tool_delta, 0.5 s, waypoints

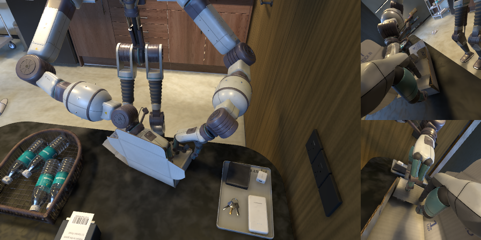R -63 843 616, 24 95 -19, 75 -31 -58, 4, tips 21 40 153, 24 75 155, 9 54 92. L 20 825 650, -9 99 -6, 96 7 -27, 30, tips 21 -23 153, 22 -92 154, 9 -55 93. Base. Camera 910, 0 70 72, 100 0 0

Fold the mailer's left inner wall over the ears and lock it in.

R505444490511500500501t501499500i499501500m500500500 L499504512497501500499t500500500i500500500m500500500 B500500500
